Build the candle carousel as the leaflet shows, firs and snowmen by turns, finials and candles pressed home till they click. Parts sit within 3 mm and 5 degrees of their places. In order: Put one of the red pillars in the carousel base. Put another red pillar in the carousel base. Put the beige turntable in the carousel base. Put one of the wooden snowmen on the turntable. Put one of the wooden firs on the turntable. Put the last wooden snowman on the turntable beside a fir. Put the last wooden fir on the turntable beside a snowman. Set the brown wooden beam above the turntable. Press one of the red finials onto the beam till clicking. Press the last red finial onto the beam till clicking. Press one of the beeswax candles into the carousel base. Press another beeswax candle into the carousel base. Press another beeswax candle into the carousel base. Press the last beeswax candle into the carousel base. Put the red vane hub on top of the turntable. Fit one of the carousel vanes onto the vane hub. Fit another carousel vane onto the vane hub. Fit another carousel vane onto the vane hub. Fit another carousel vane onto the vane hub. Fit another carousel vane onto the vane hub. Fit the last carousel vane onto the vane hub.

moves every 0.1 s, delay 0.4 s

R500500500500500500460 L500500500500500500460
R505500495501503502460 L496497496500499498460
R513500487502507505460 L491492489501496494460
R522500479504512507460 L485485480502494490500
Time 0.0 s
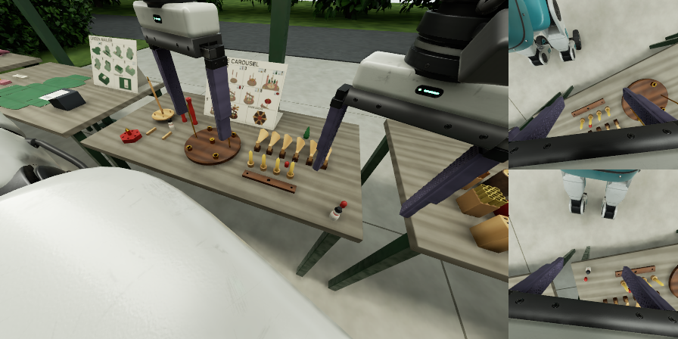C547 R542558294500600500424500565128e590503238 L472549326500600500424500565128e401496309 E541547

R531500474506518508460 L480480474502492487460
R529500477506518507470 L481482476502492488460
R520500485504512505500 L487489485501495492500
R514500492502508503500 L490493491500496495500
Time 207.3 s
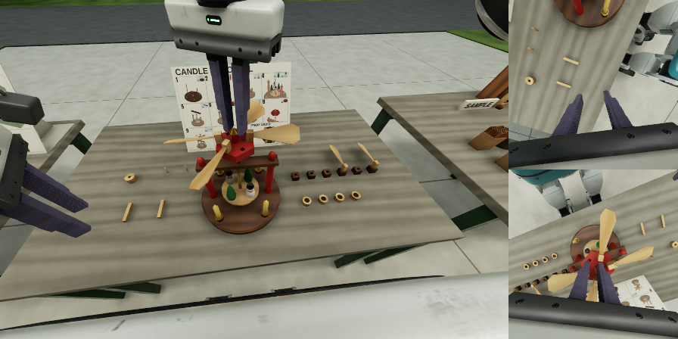C552 R493552316500600500407500537018e565501302 L419578281500600500558500419045e364525233 E494552

R556512519500491499500e538517490
R555515518499491500500e535517489
R553519518499491500500
R552523518500491499500
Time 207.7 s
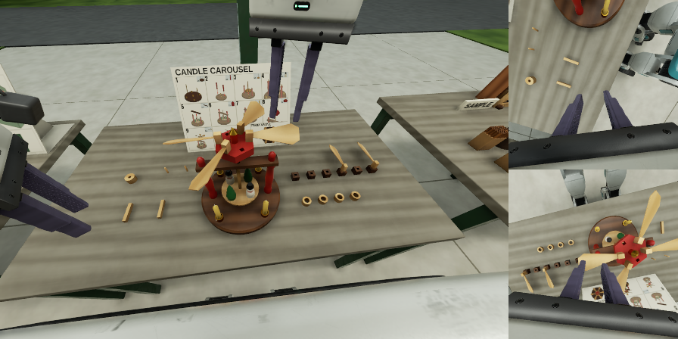C552 R517552325499600499403500524034e585503298 L419578281500600500558500419045e364525233 E494552

R550527517500491499500
R548531516500492499500
R545537515500493499500
R540541514500493500500
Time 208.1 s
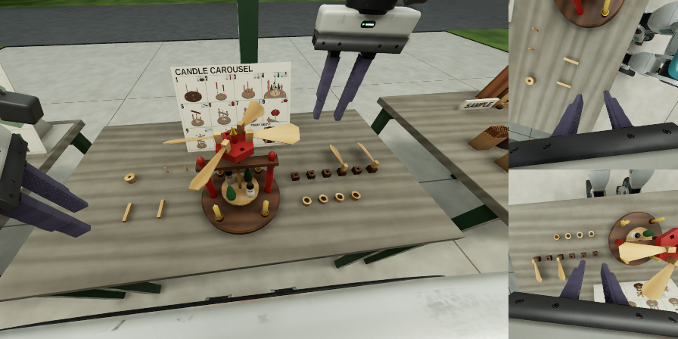C552 R542559333499600498400499510034e602511293 L419578282500600500558500419045e364525233 E494552

R535546513501494500500e514517490
R529550510501495500500e511517492
R522552507500496500500e509520493
R515553505e505522497
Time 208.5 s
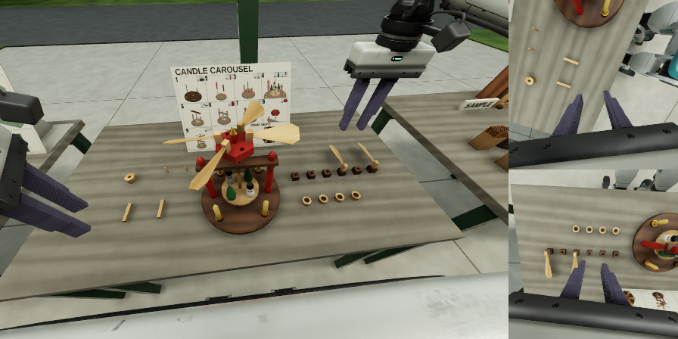C552 R564573340500600497400500497034e613521287 L419578281500600500558500419045e364525233 E494552

R509545504501499499500e502516499
R504532502
R501517500
R500507500
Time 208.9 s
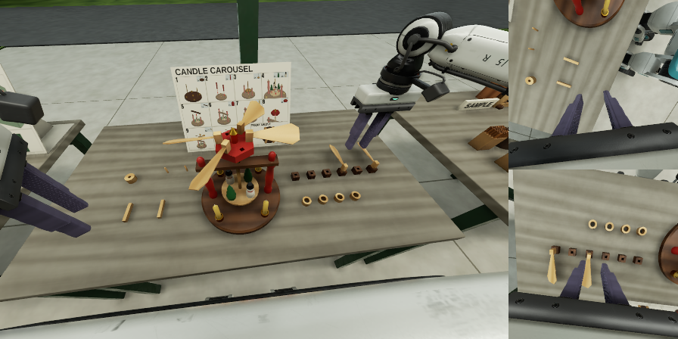C552 R577595345500600497401499489034e618529284 L419578281500600500558500419045e364525233 E494552

hold
hold
hold
hold
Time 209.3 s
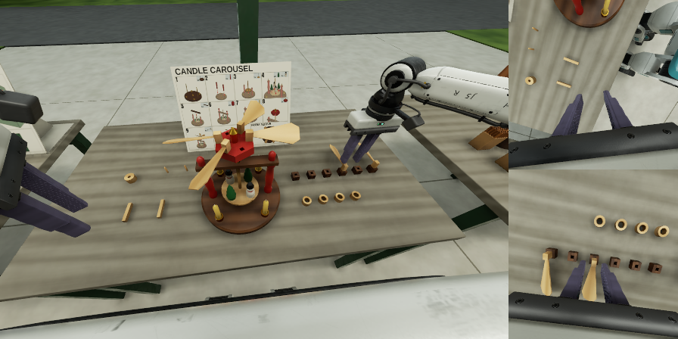C552 R579610346501600497401500488034e618534284 L419577281500600500558500419045e364525233 E494552

R499510499
R498519498
R499520498
R500515499500500500466
R500509499
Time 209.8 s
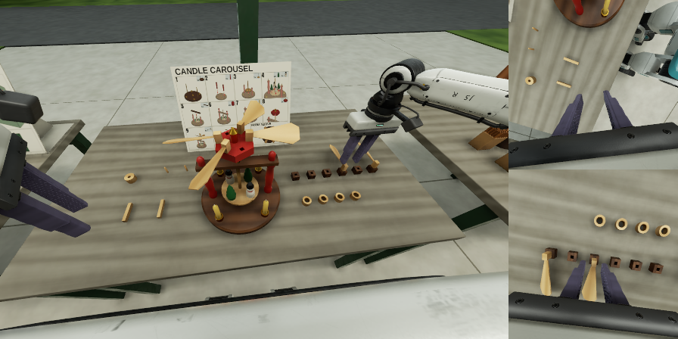C552 R579610346500600498401500488034e618535284 L419577281500600500558500419045e364525233 E494552

hold
hold
R500500500
hold
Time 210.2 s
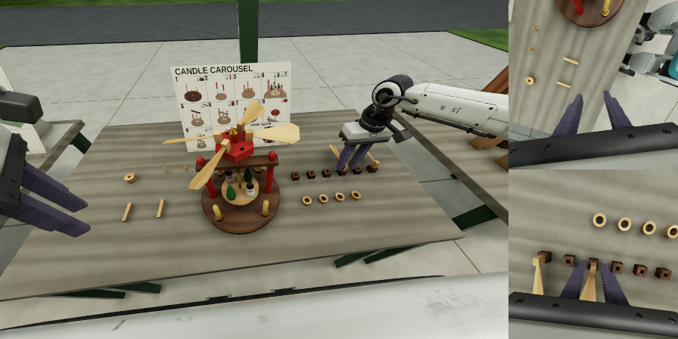C552 R579618345501600497401500488032e618537284 L419577281500600500558500419045e364525233 E494552

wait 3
R500490501
R500479500
R498476498500502500500
R496479493500505500500
R492479484500511500500
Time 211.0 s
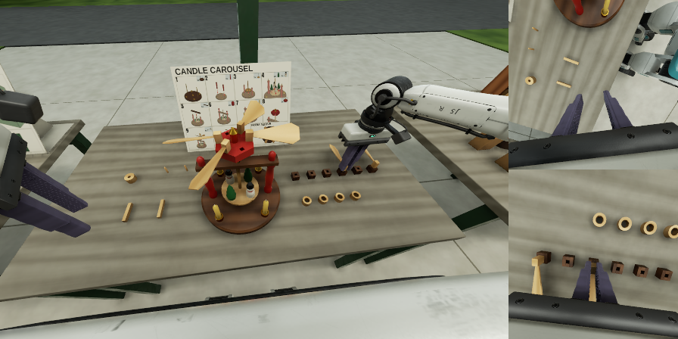C552 R579619345501600497401500488011e618538284 L419577281500600500558500419045e364525233 E494552

R487477475500518500500
R480473468500524500500
R475471463499529501500
R472471462499532501500
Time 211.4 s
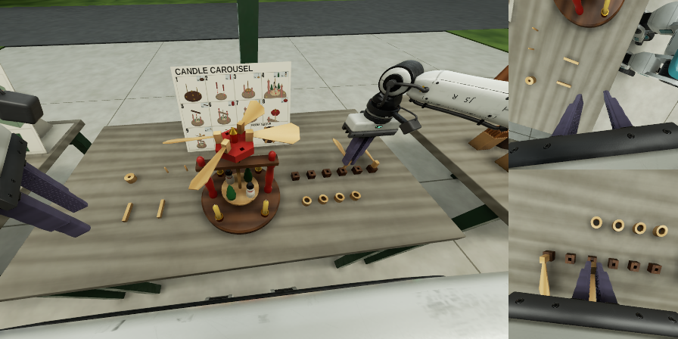C552 R578609344501600498400500492011e619535283 L419577281500600500558500419045e364525233 E494552

R470471464499533500500e500488499
R469472468499534500500e496486504
R467473472499534500500e492485509
R465474476499533501500e487483513
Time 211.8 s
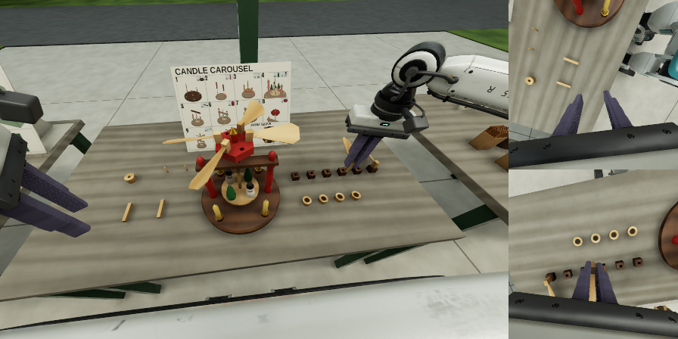C552 R570597330500600499404500527011e623532278 L419577281500600500558500419045e364525233 E494552

R464474480499533501500
R463475483499534500500
R462475486500534500500 L500500500
R461475491500534500500
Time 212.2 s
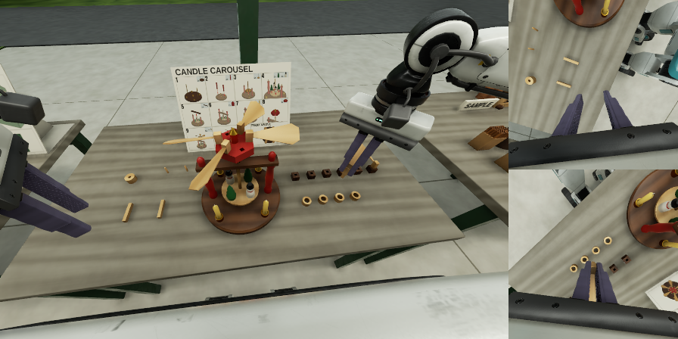C552 R556585316499600499430500571011e621526279 L419578281500600500558500419045e364525233 E494552

R460476494500534501500e467474517
R459477498500533501500e465472514
R458478501500533500500
R456479505500534500500
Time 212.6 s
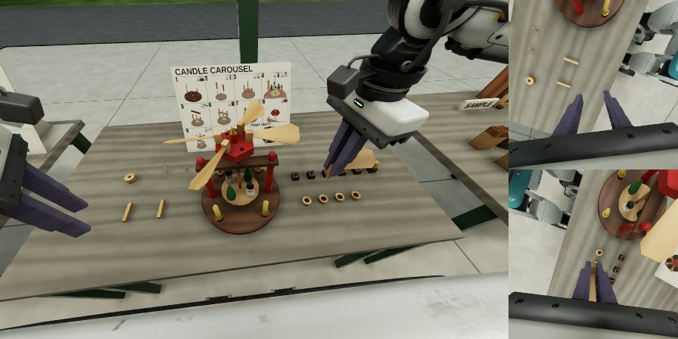C552 R540574308499600500474500596011e611517287 L419578281500600500558500419045e364525233 E494552

R455479508500533500500
R456481511500532501500
R457484513500530501500
R464489513500525500500
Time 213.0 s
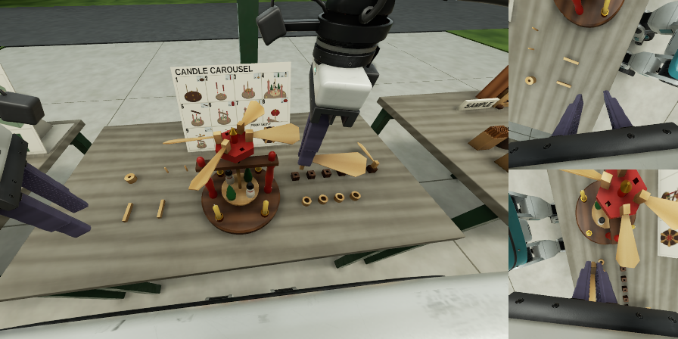C552 R521563307500600500525500597011e595505294 L419578281500600500558500419045e364525233 E494552

R472495512501519500500
R483503508501512501500
R493509504501505501500e495499500
R498507501
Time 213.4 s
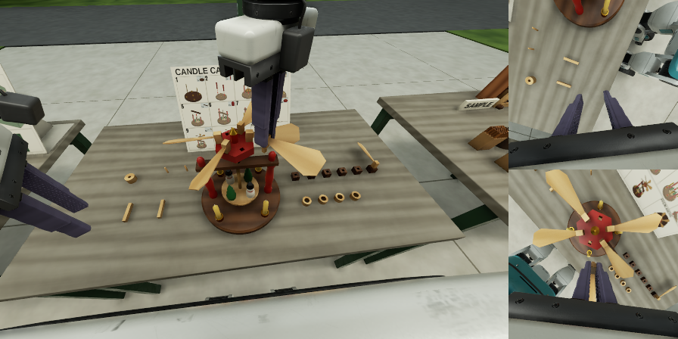C552 R502555311500600499568501573011e575496298 L419578281500600500558500419045e364525233 E494552

R500502500500500500500
hold
hold
hold
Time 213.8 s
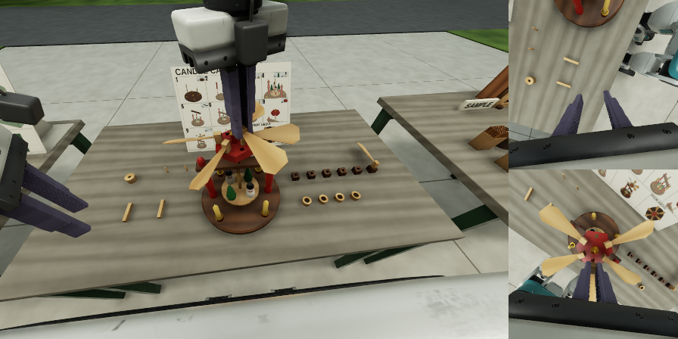C552 R493555315500600500581500558011e566495298 L419578281500600500558500419045e364525233 E494552

R500502500
R499503500
R499504501500501500500
R499504501
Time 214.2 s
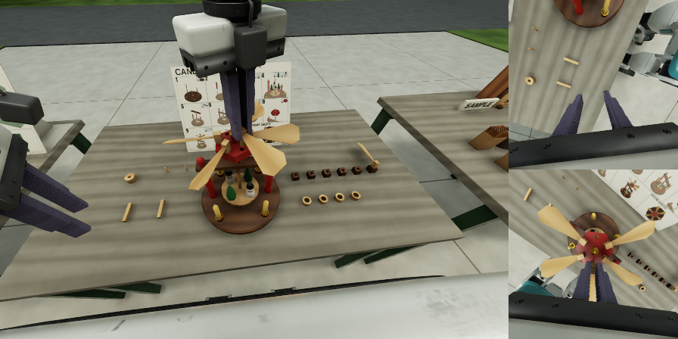C552 R493556315500600500581500558011e566494298 L419578281500600500558500419045e364525233 E494552

R499505500
R500505500
R500505500
R500505500
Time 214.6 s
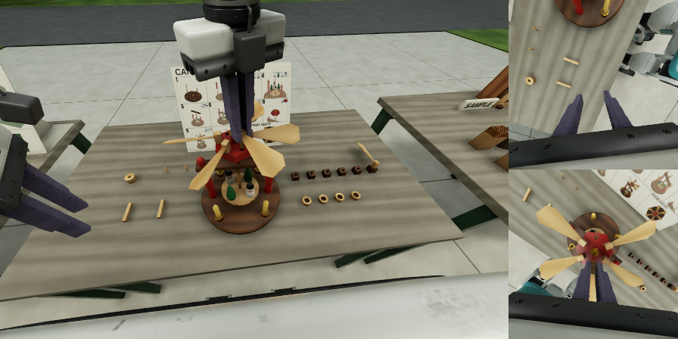C552 R493557315500600500582500558011e566495298 L419578281500600500558500419045e364525233 E494552

R500505500
R501504500
R501504500
R500505500
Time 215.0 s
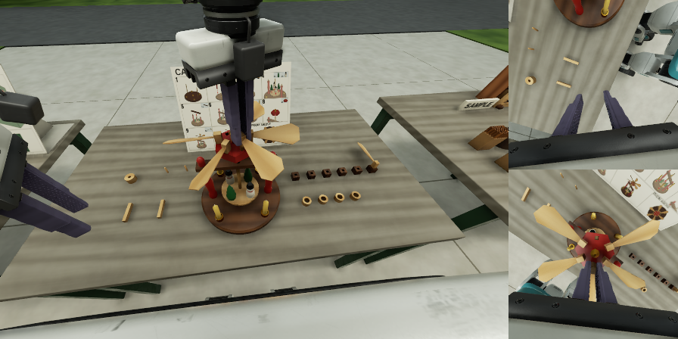C552 R493559315500600500582500558011e566496299 L419578281500600500558500419045e364525233 E494552

R500505500500499500500
R500504500
hold
hold
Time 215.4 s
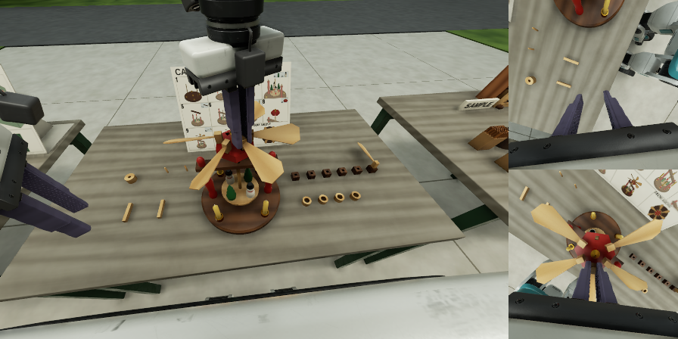C552 R493561315500600500582500558011e566497299 L419578281500600500558500419045e364525233 E494552

hold
R501500500500500500510
R501500500500500500506
hold
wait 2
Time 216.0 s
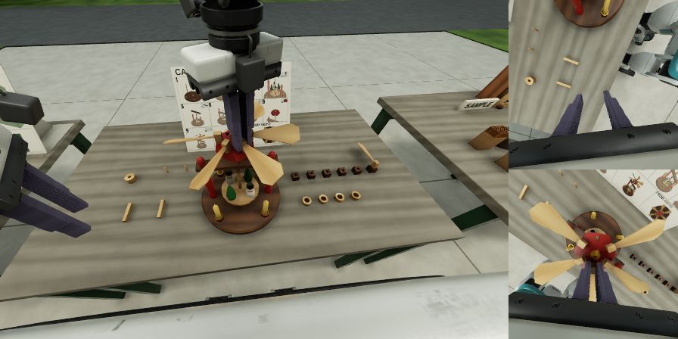C552 R493563315500600500581500558011e566497300 L419578281500600500558500419045e364525233 E494552

hold
R500493500
R500480500
R505473502500501500517
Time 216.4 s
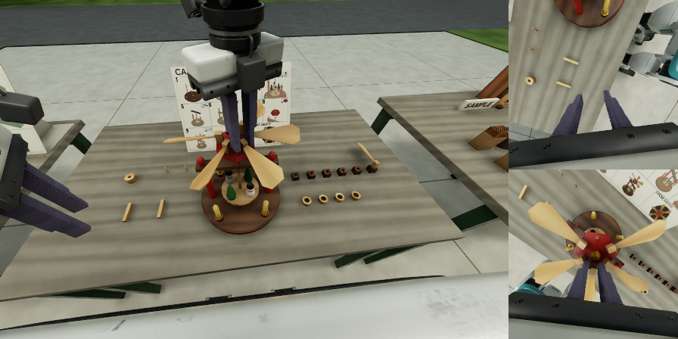C552 R493563315500600500581500558017e567497300 L419578281500600500558500419045e364525233 E494552

R515475504500502500500
R530484509500504500500
R544493513500505500500
R553501515499506500500
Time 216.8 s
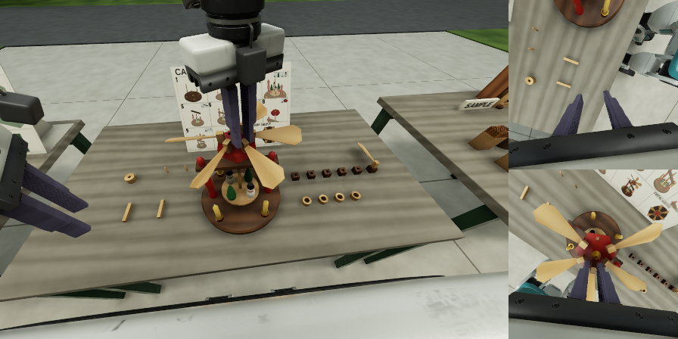C552 R493559315500600500581500558017e566496299 L419578281500600500558500419045e364525233 E494552

R556507516499507500500e544509490
R556512517499507499500
R554514516500507499500
R554516516500507499500
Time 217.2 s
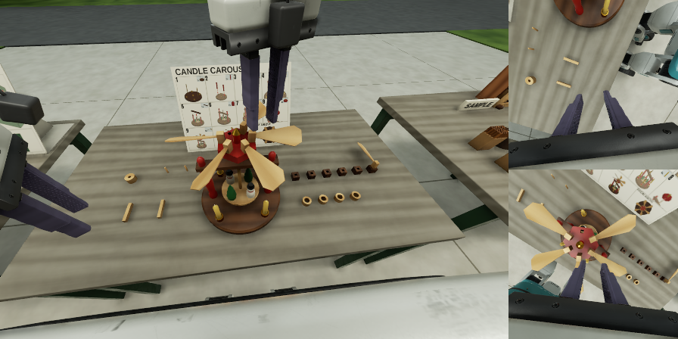C552 R506551319500600500584500554034e577495296 L419578281500600500558500419045e364525233 E494552

R554518516500507499500
R553520515500507499500
R552521515499506499500e527517485
R551522515499506500500e523515485
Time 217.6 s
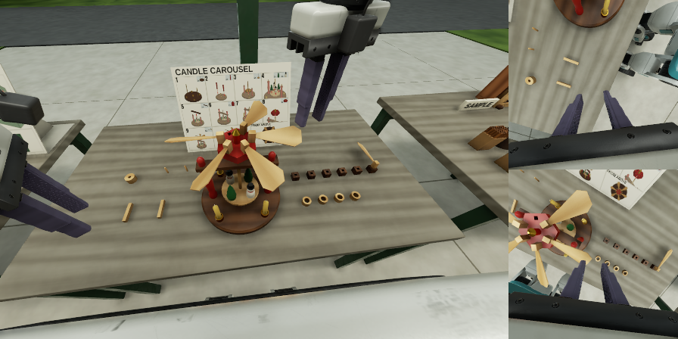C552 R530556326499600499590501544034e596501291 L419578281500600500558500419045e364525233 E494552

R551524515500507499500e521515485
R551526515500507499500
R549527515500506499500
R548529515500506499500
